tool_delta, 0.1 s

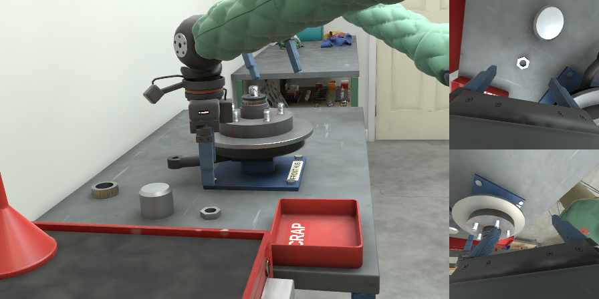R 105 174 1182, 24 90 -36, 84 -1 54, 110. L -46 281 848, -2 100 0, 0 0 100, 109. Camera 373, -2 29 96, 100 7 0

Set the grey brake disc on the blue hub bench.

R504451514501500500501 L486516450500506513501
